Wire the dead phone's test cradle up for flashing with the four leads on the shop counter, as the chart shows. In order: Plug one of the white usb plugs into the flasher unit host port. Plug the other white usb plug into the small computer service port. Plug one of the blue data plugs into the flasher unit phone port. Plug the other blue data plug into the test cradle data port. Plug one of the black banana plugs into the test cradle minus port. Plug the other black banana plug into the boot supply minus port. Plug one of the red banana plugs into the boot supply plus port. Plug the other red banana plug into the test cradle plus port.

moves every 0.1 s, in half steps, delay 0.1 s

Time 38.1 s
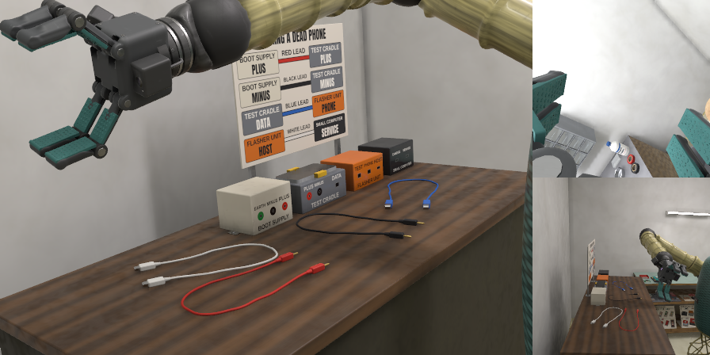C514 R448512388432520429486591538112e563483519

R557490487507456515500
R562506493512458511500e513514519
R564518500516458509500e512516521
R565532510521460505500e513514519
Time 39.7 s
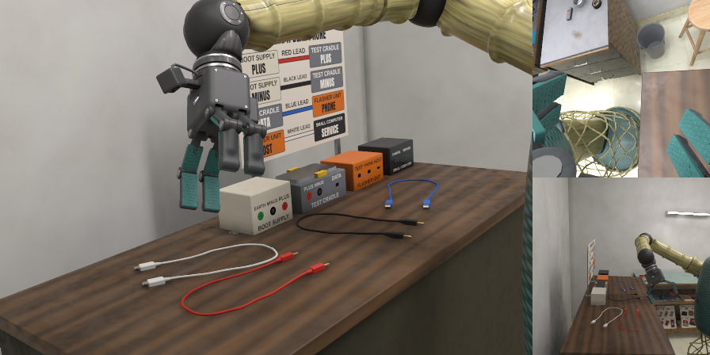C514 R484548422499582442449549571112e575493534

R504534587541504495500e506500505
R502528583538504495500e506500505
R503524581535506496500e508498503
R501518577534508498500e508498503
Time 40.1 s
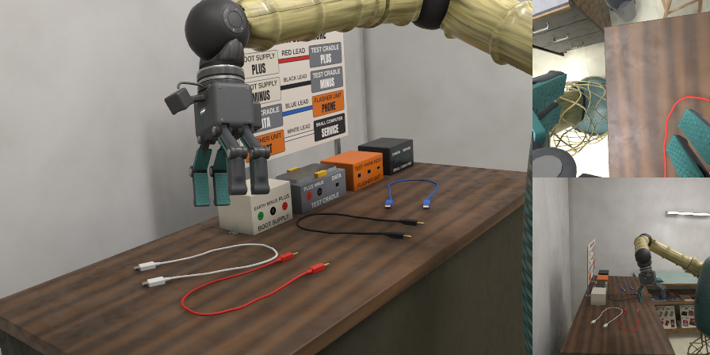C514 R485555440500594466453530583112e577494536

R501512570531506498500e505502504
R500508562528506498500e503502502
R500506554524508498500e503502502
R500504547520506500500e503500502
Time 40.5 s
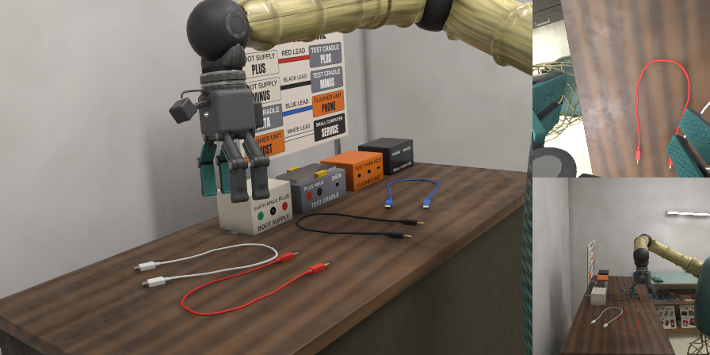C514 R485558455500599487458512590112e579495537

R502504538517506500500e503500502
R500502530514504501500e502500501
R499500522510504500500
R499500514507502500500e500500500
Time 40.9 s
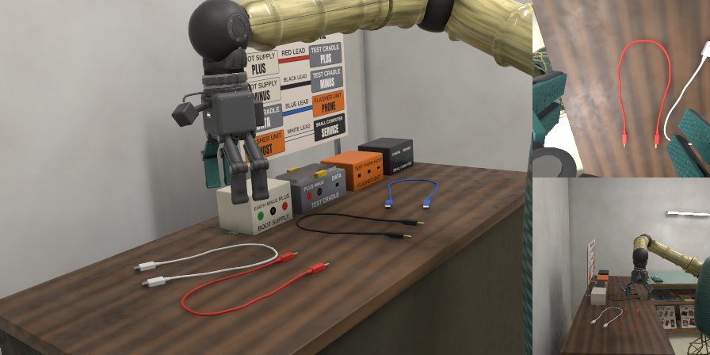C514 R485558463500600498461502592112e579495538

R501500506
hold
hold
hold
R487504511501500498460
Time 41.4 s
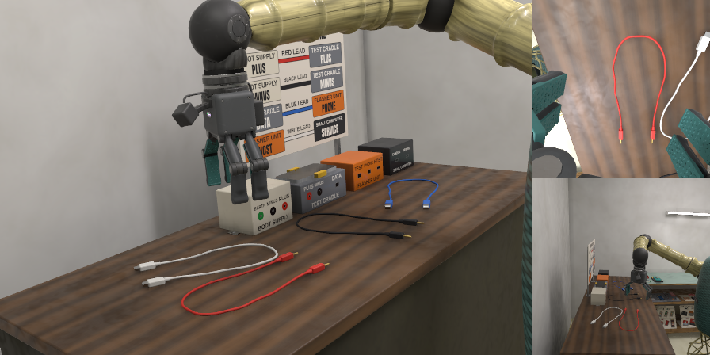C514 R485558464500600500462500592112e580495538

R474510523501500498460
R453518540500500500460e484520501
R440524552500500500460e479530502
R432528562500502500468e472532497
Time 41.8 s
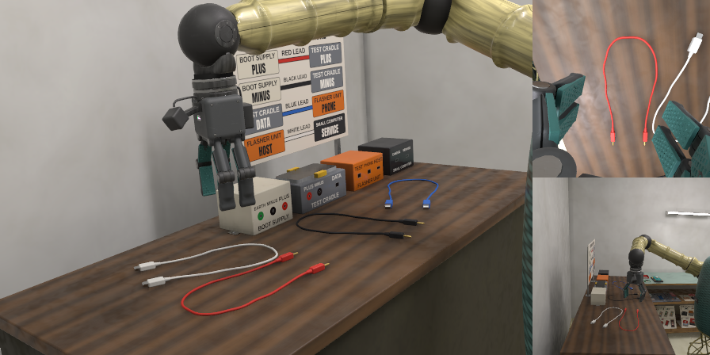C514 R480560469500600500462500592073e577497538

R427530563e470530493
R426528565e467530491
R426528565e465532490
R425530566e463530486
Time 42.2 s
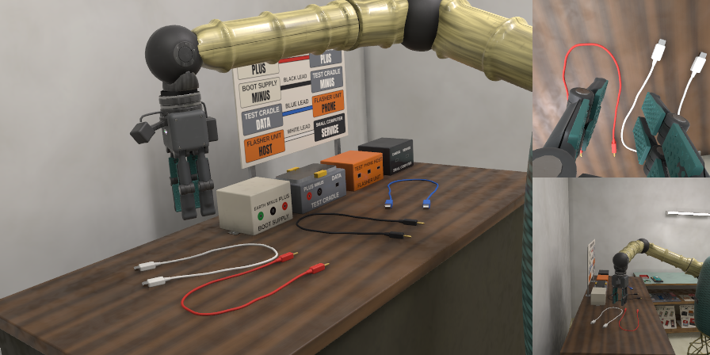C514 R464566482501600500462501593041e571504537

R426530565e461528482
R429528560e460528481
R434526556e463528480
R449526547e470522483
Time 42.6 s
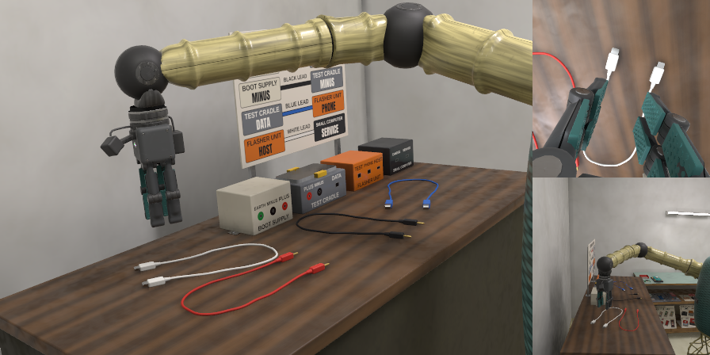C514 R449573496501600499462501593041e562511533

R461524536e475520487
R472522524e481518491
R479526515e488516493
R487528508e492514497
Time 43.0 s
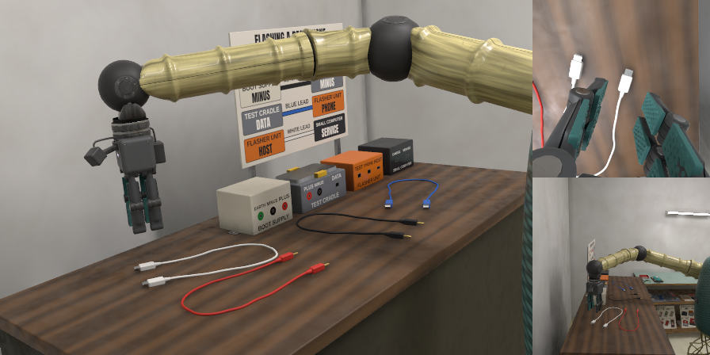C514 R440578504501600500462501593041e557516530

R494526505e494518501
R499520502
R500514500
hold
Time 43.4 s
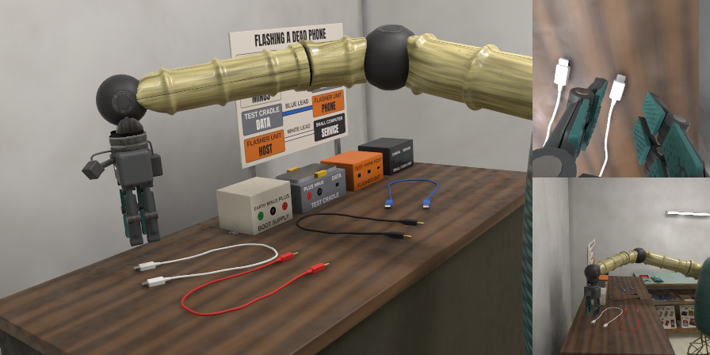C514 R438584505500600500462500593041e555519530

hold
hold
hold
R509506501500500500490
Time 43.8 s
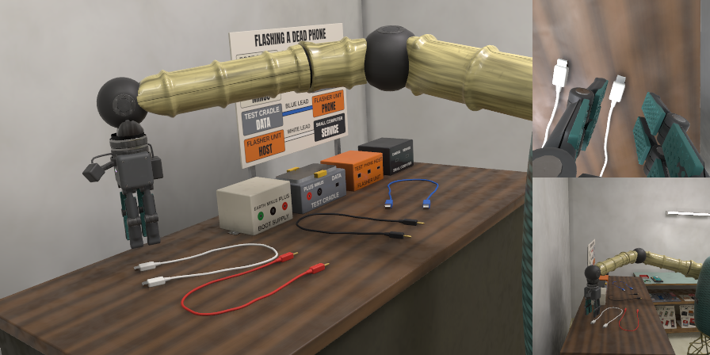C514 R438584505500600500462500593041e555520530

R516514502
R517520500
R516524499
R510526500
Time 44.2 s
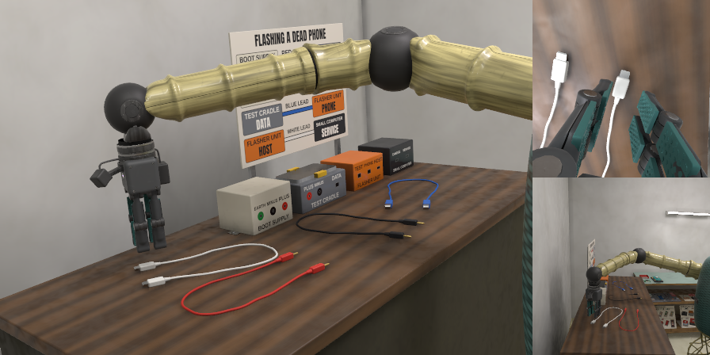C514 R441588506500600500462500593031e557520532

R507526500
R504526501e501518506
R503526500e499518504
R501520498e500512503
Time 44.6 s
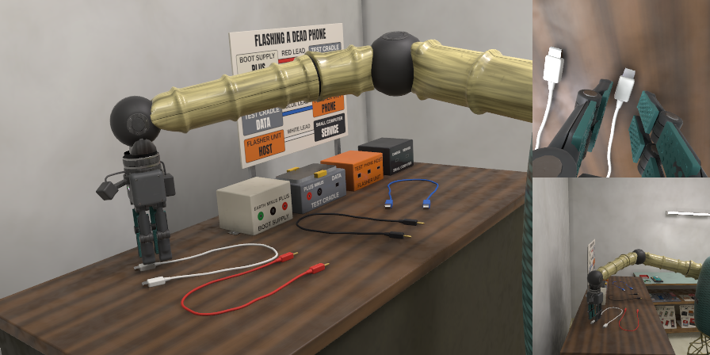C514 R442593506500600500462500593031e558523533

R501512498e497506500
Re497504500
R500502500
hold
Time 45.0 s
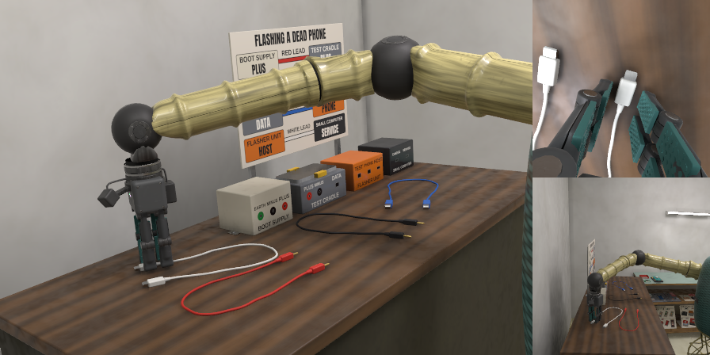C514 R442596506500600500462500593031e558524534

hold
R500498500500498500468
hold
hold
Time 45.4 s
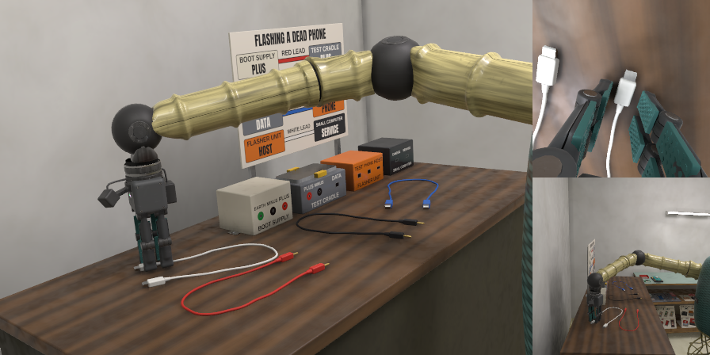C514 R442596506500600500462500592028e558524534

hold
hold
hold
R508484496
R518466493501502498500
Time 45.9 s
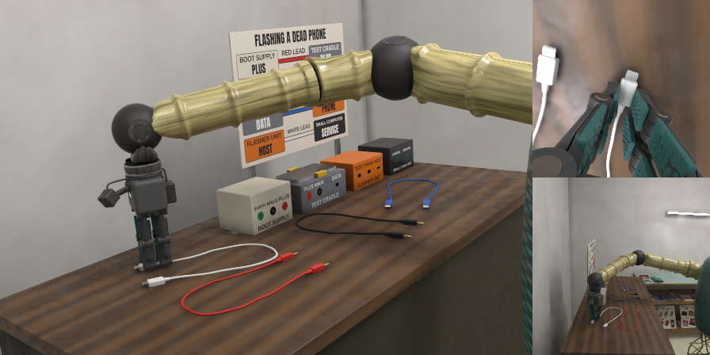C514 R442596506500600500462500592016e558524534

R530446490500506500500e526466512
R540436489500510500500e534466518
R551442495500512500500
R560456496498512499500
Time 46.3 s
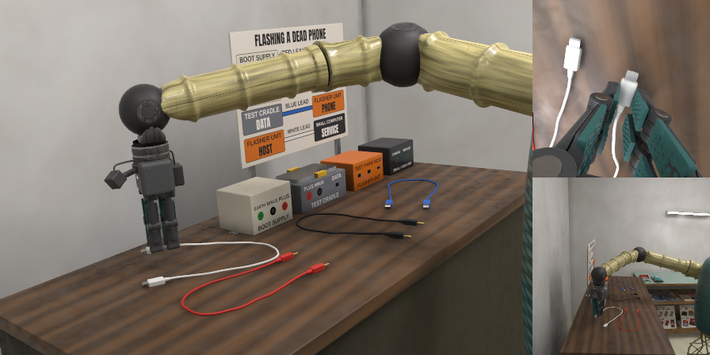C514 R448586504500600501465499594016e564518536

R570474502498514499500
R581488504500514497500e566484535
R591496507500516497500e575490540
R598500512498518499500e582490540
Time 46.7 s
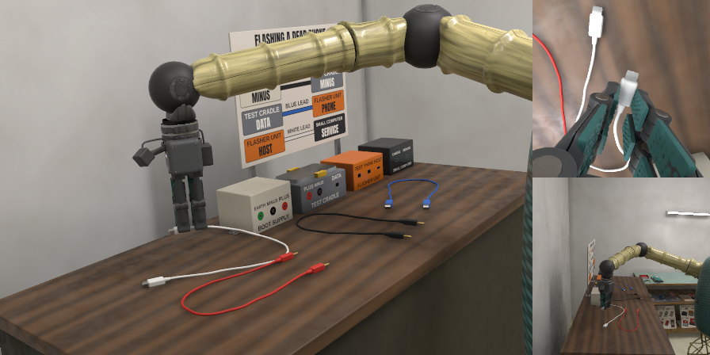C514 R463579504500600501475499597016e576512543

R596500518498518499500e586490538
R590500523498516499500e582492533
R584500534500516497500e581500532
R579500545500516497500e585500530
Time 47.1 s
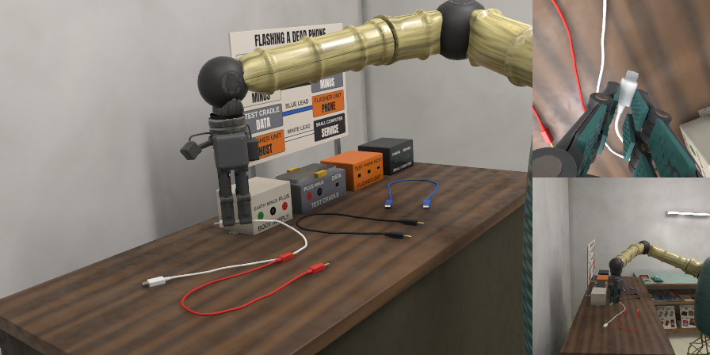C514 R483579508499600501487499599016e594509551

R575500560498518499500e583502526
R573500570498518499500e587504524
R570500573500518497500e585506520
R567500574501518498500e584508517
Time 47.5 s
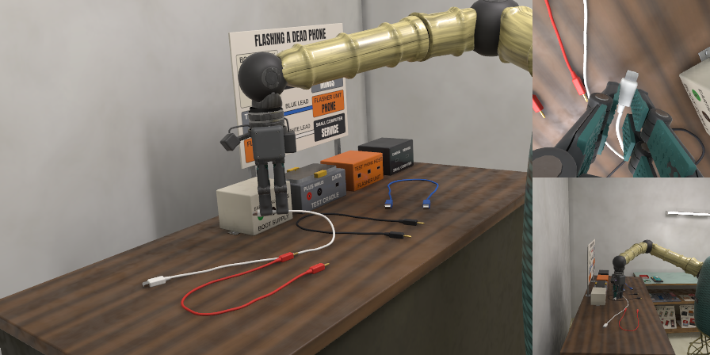C514 R499579520500600500500500600016e613510557

R568500577501518498500e584508514
R568500577500518500500e582506510
R568500577500518500500e579510508
R566498575501518498500e580512506
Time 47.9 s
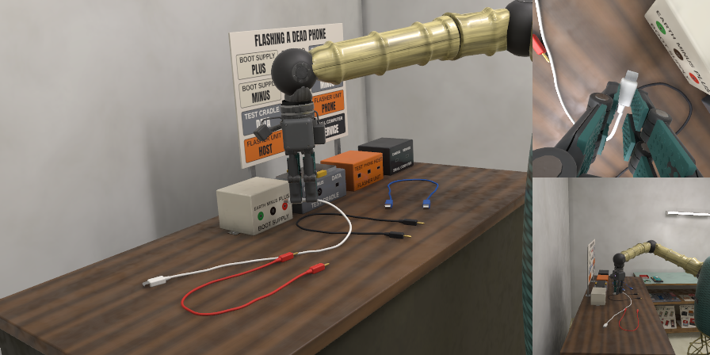C514 R514579537500600500513500599016e631512560

R568500577501518498500e575512503
R566500575501518498500e572512500
R567498574501518498500e570514499
R566498575500518500500
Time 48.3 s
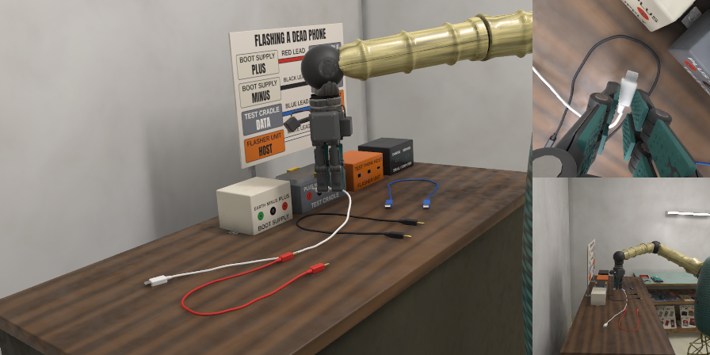C514 R528580553500600500527500596016e648515561

R568500577500518500500
R566500575501518498500e562512493
R567500574501518498500e557514492
R566498575501518498500e555518493
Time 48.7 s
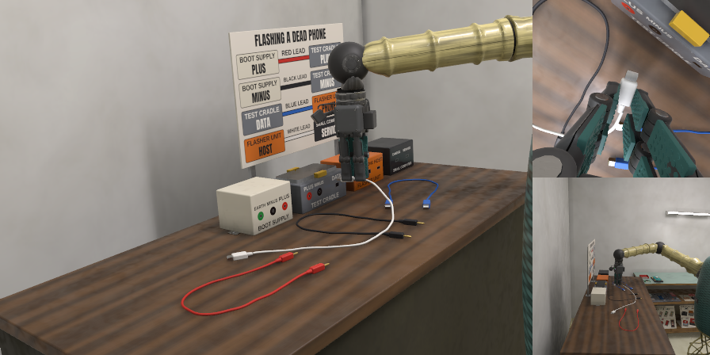C514 R543580570500600500539500592016e662517560

R568498577501518498500
R568500577500518500500
R566500575500518500500
R565500574501518498500e539514491
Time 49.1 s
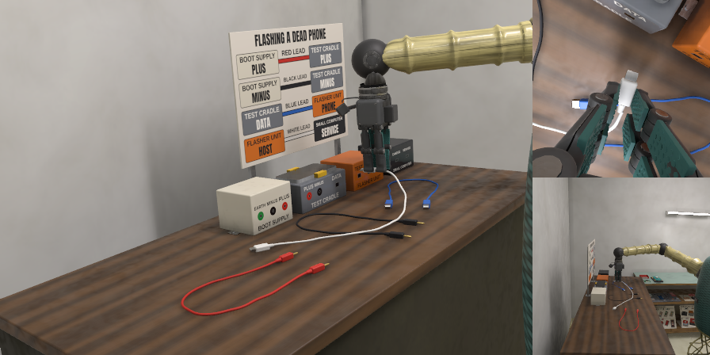C514 R557580587500600499551501586016e674520558

R565504574503518500500e535520493
R561514572501518498500
R552522565501514498500
R539528555503510500500
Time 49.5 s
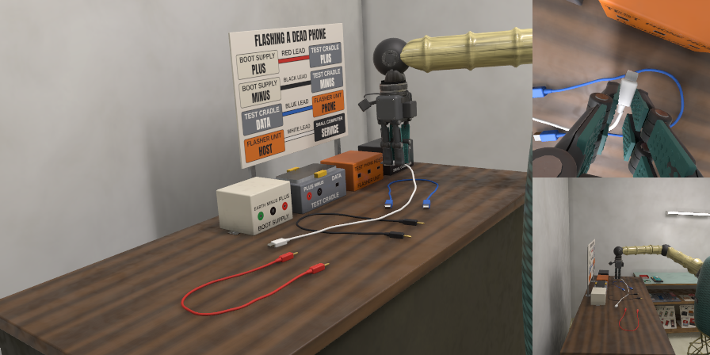C514 R571581603500600499563501578016e681523556

R523528539
R514524525
R507514515
R504508505500500500500
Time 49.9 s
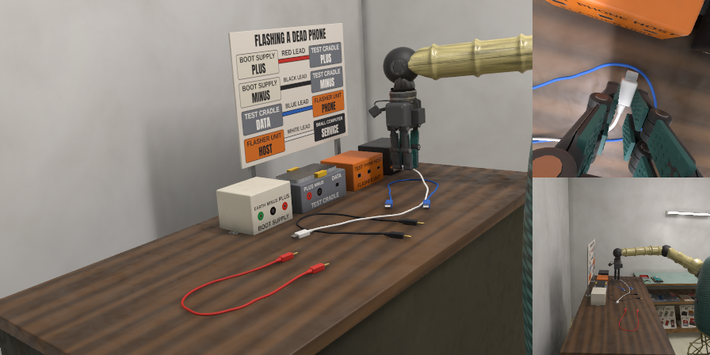C514 R577587613500600500566500575016e683525556

R502504501
hold
hold
hold
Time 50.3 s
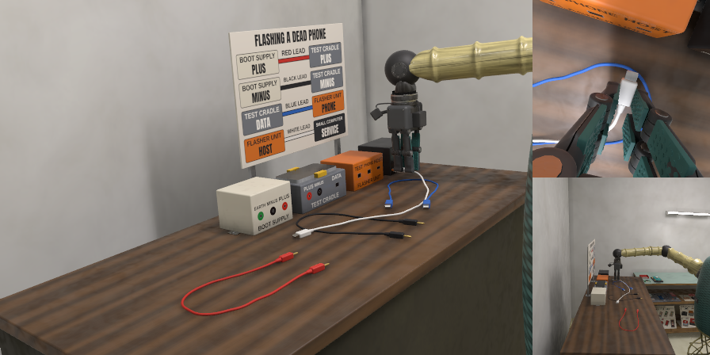C514 R578588614500600500566500575016e683526556

hold
hold
R497496498
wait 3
R490498507e489506505
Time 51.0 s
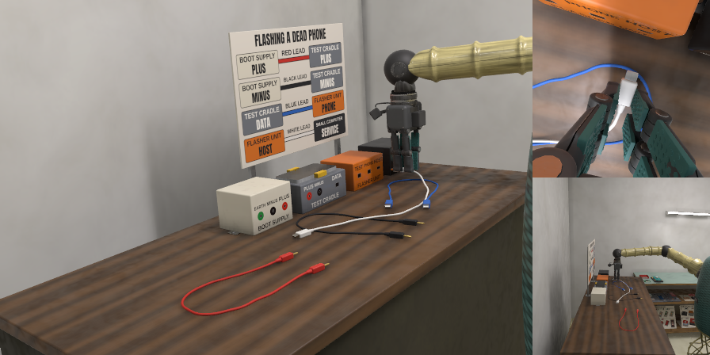C514 R578588614500600500566500575016e683525556

R479498515
R471500519
R471500519
R477498515
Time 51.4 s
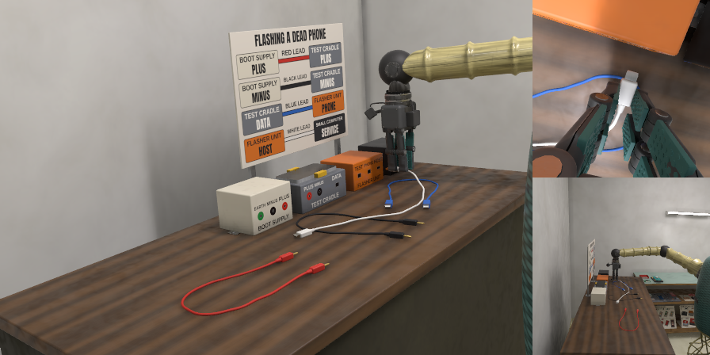C514 R574588617500600499566500575016e679526558

R485498511
R489498509
R489498509
R490498507
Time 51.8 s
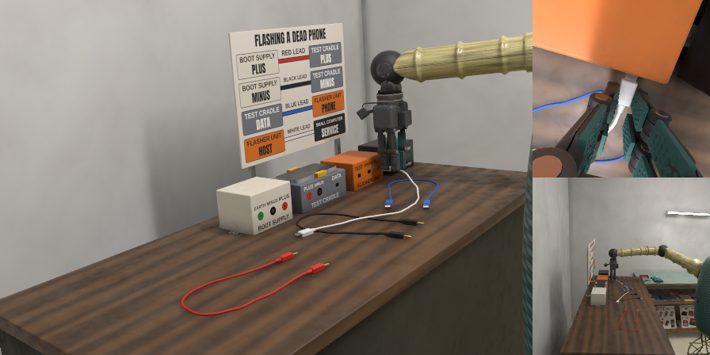C514 R570588620500600500566500575016e674525559

R491498506
hold
hold
hold
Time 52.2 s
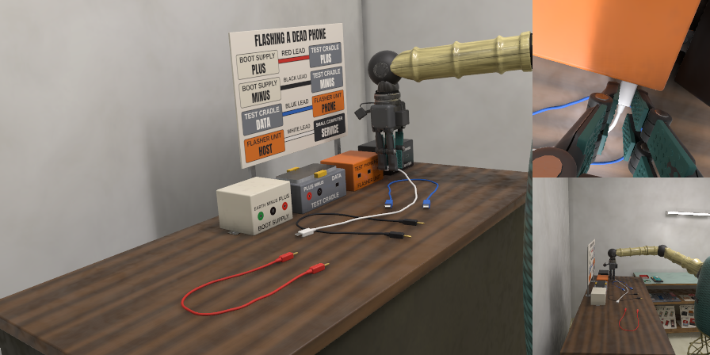C514 R570588621501600499566500575016e672524559

R492498504
R488498506
R486498509
R485498511
hold
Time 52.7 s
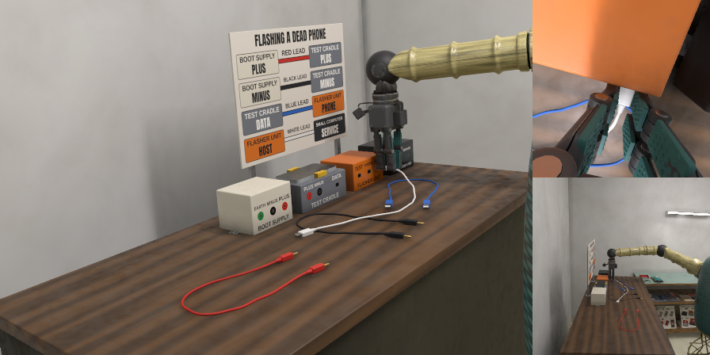C514 R568588621501600499566500575016e670524560

hold
R493500503
R498500499
R500498497
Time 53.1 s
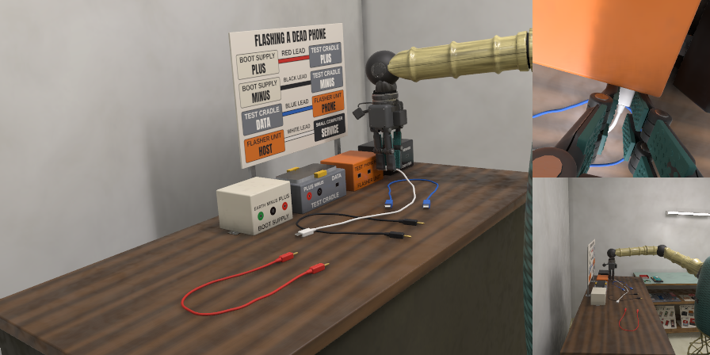C514 R568588621501600499566500575016e670524560

R501498496
hold
hold
R497498498500500500516
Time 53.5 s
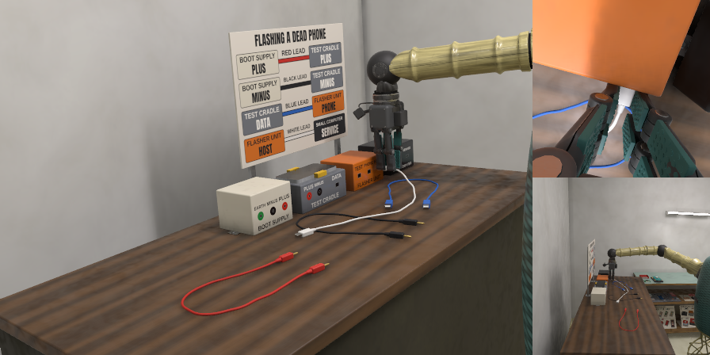C514 R569588621500600500566500575016e671524560

hold
hold
R498498499
hold
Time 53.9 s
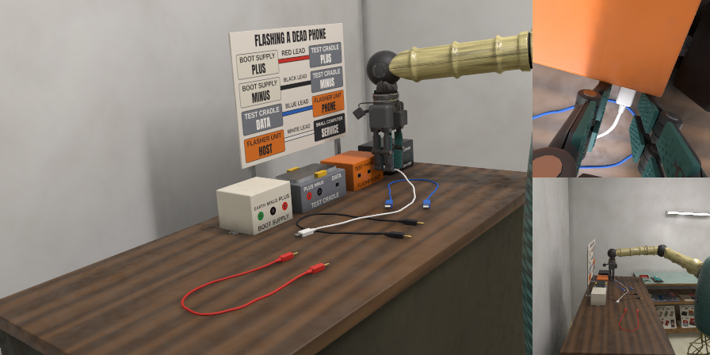C514 R568588621500600500566500575032e671524560

hold
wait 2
R502482497e503500500
R504466491e510496497
R503456482500496500500e511490495
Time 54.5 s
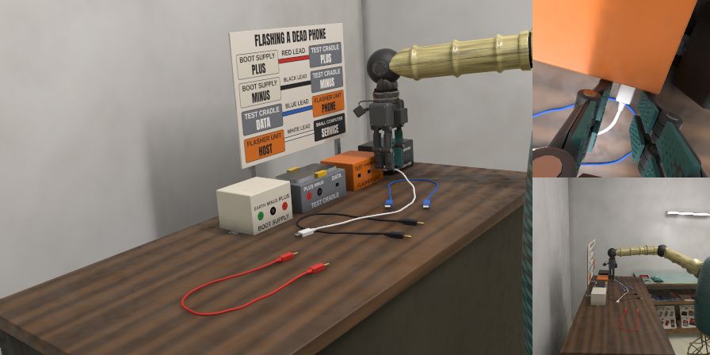C514 R569586621500600500566500575032e671524559

R498458472500490500500e508486496
R486466458500482500500e508490496
R477476444498476499500e501492498
R464484427498468499500e496490499
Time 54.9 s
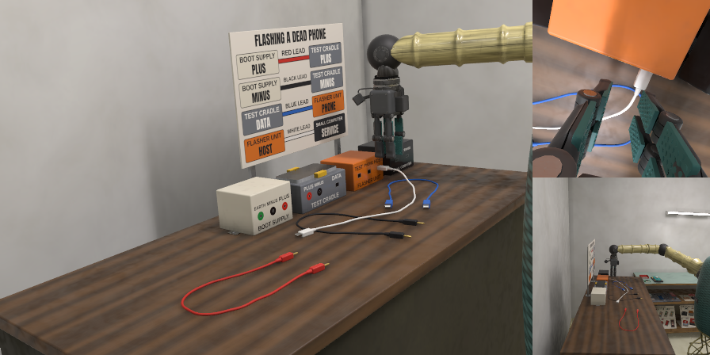C514 R567578614500600500559500581032e674522558

R451490415500462500500e489494502
R438496405500458500500e479496505
R431504401498456499500
R429506401498454499500
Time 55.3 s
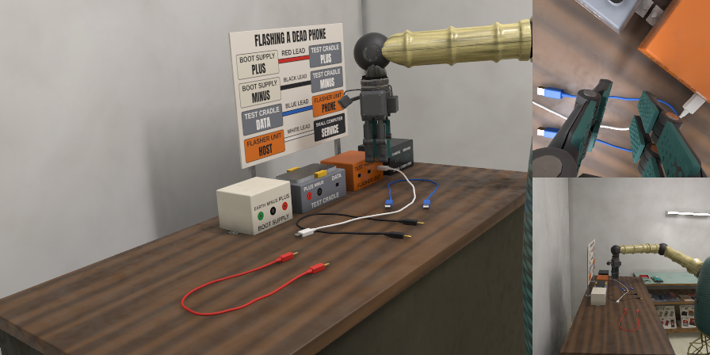C514 R557577595501600501533499594032e672520559

R427508403499454502500e454494509
R427508403499454502500e451498509
R429508404499454502500e443492508
R429508404497454500500e438492507
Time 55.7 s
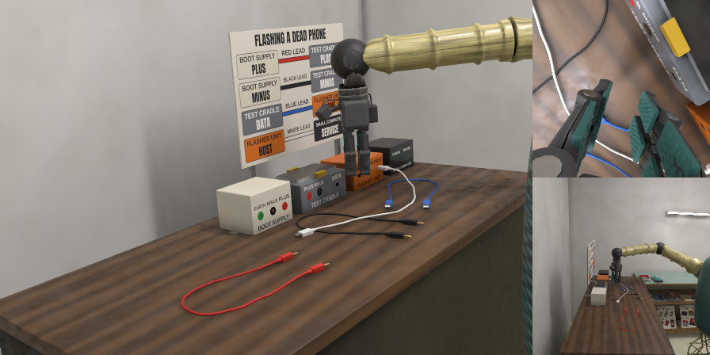C514 R541578574501600501499499600032e662518560

R427508403498454499500e431494507
R426508401500454500500e429494505
R429508404499454502500e426494503
R436508414499458502500e433494501
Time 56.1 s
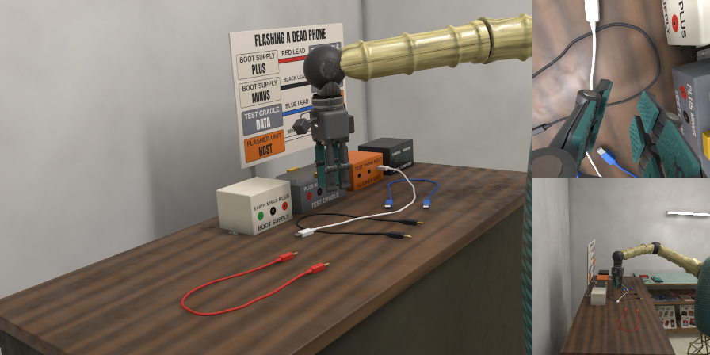C514 R526580554501600501465499594032e647516561

R446506428499466502500e437496499
R462504447499476502500e454500499
R474504464499482502500
R485502477500488500500
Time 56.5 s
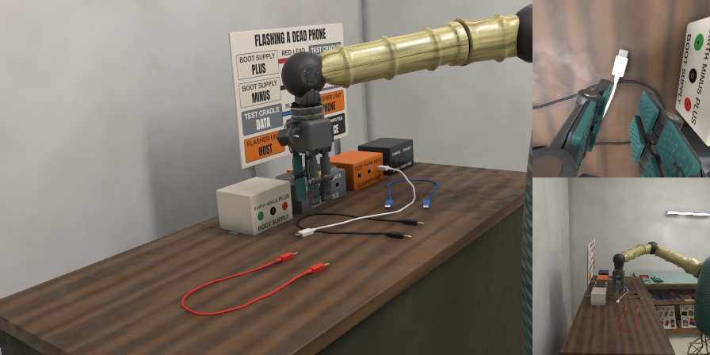C514 R516582540500600501445499583032e634515561

R491500486
hold
hold
hold
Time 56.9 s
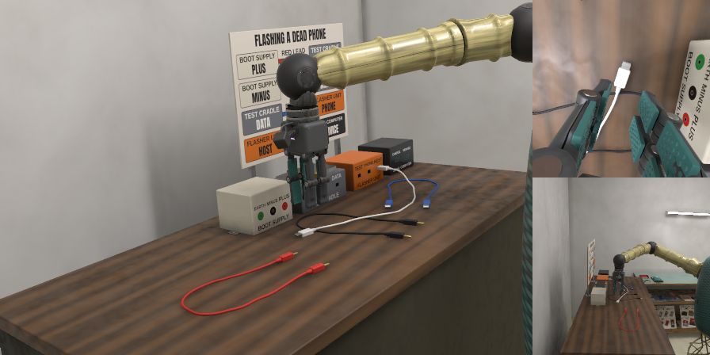C514 R514582537501600501442499581032e631515561

hold
hold
hold
R500500500
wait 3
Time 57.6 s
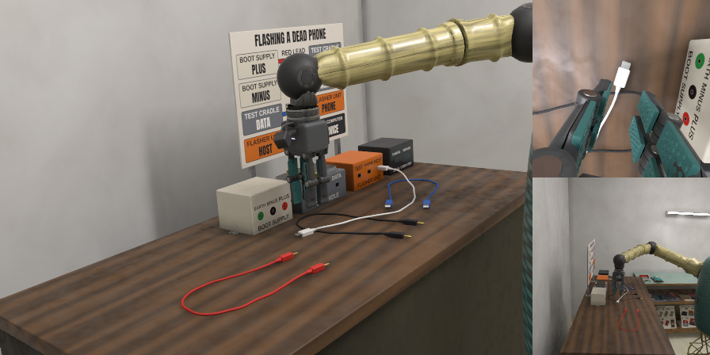C514 R514582537500600501442499581032e631515561

R500516497
R501532496
R501544496500502500500e496524505
R501548496500504500500e498528506
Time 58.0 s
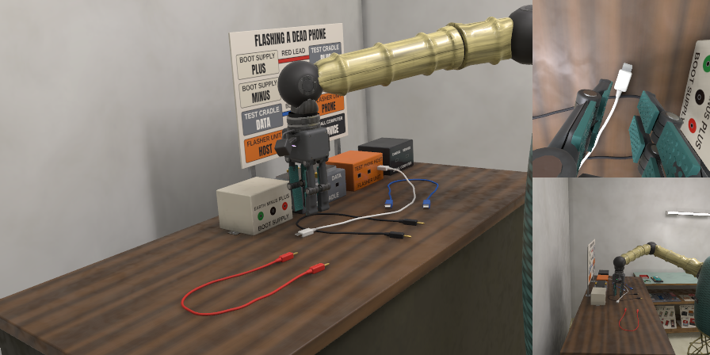C514 R514586537501600501442500581032e631516561

R501542496
R500528497
R498518499
R500510500
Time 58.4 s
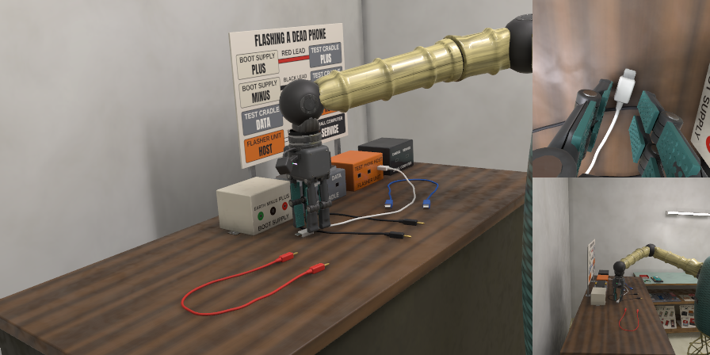C514 R514594536501600501443500582032e630520562

R500504500
hold
hold
R500500497500500500468
hold
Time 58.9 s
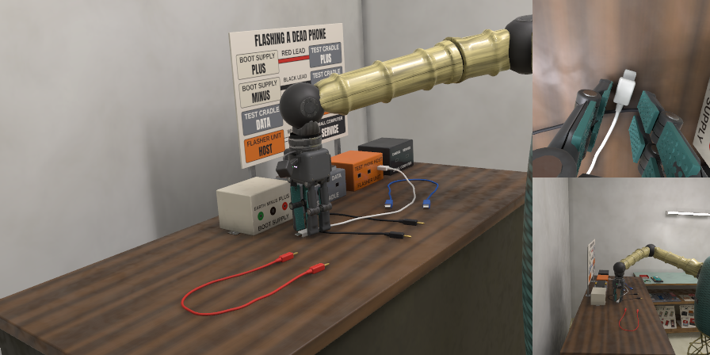C514 R514595536501600501443500582032e630520562

hold
hold
hold
hold
R502482504
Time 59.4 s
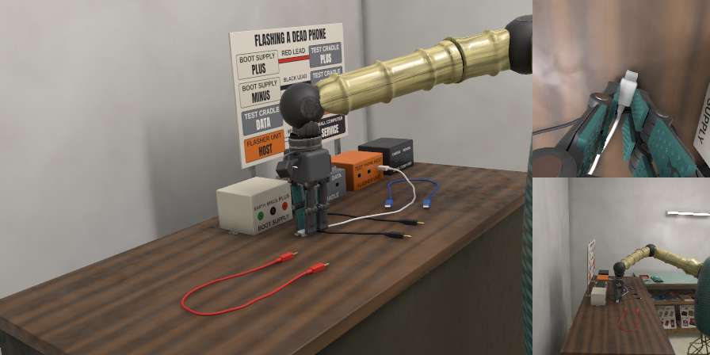C514 R514596536501600501443500582016e630520562

R505462506500502500500
R510446510500506500500e517482497
R514442515500512500500e521486498
R520448524500516500500
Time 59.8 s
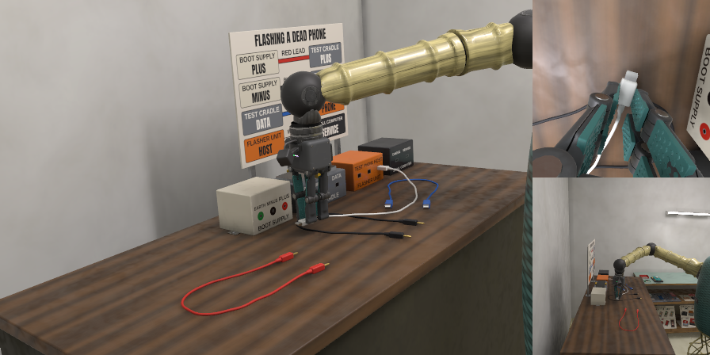C514 R516589538500600501445499583016e632518562

R526460532500516500500
R537474541498518499500
R545484550498520499500e552504500
R556494563500524500500e562512500
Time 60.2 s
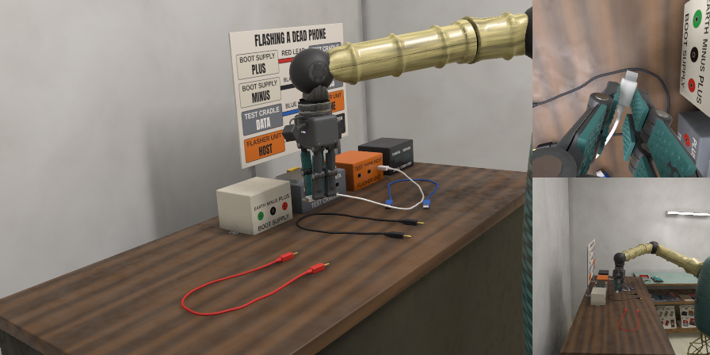C514 R521580544500600500455500590016e640514561

R566500573501528498500e568508498
R570500578501528498500e572510496
R568498577500528500500e568514495
R568500577500528500500e566516494
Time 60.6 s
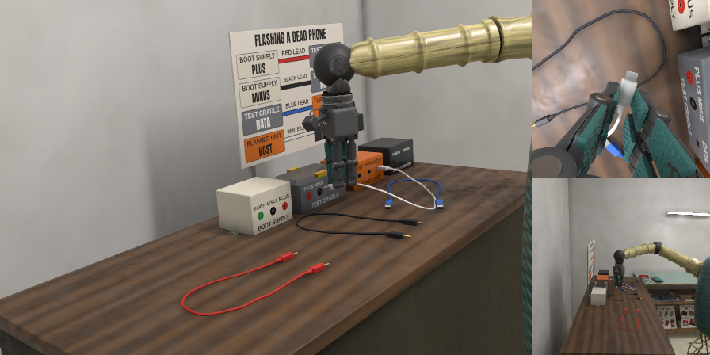C514 R535579560500600500473500596016e654517561

R570498578501530498500e563510492
R569500575501530498500e557508490
R566498575503528500500e554514490
R568500577501528498500
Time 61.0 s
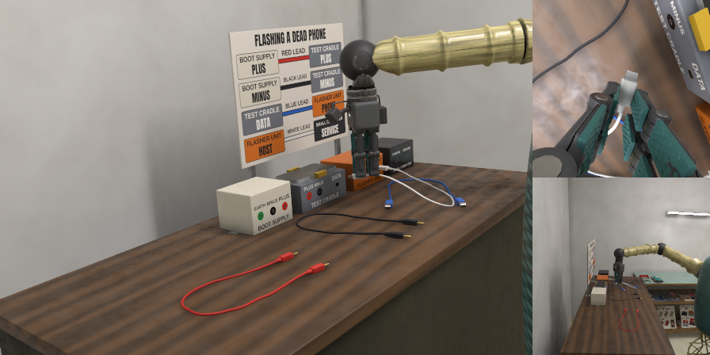C514 R549579576500600499495501600016e668520559

R570500578501530498500
R569500575501528498500
R569498575501528498500e540512489
R567498574501528498500e533516492
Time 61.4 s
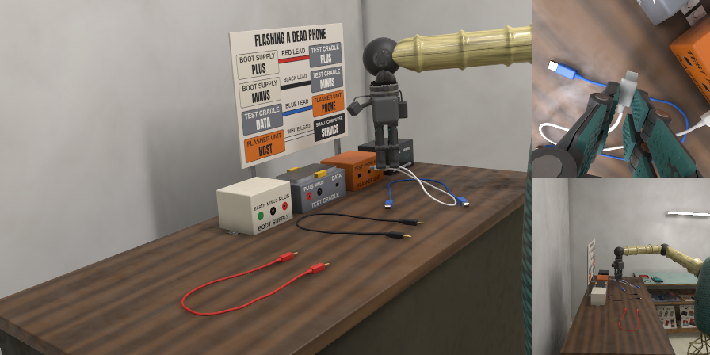C514 R564579593500600500516500599016e679522557

R566500575503528500500e534514490
R568498577503530500500e529510491
R568498577500530500500e523506492
R566498575500528500500e520506493
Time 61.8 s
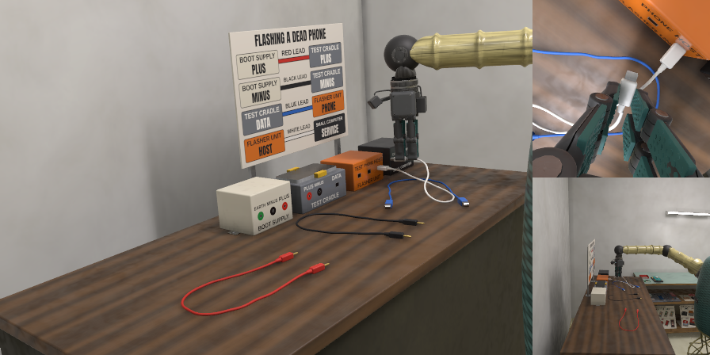C514 R579579610500600500537500593016e686525555

R565500574501528498500e512508497
R559506572501526498500
R553512570503524500500
R541522562503522500500
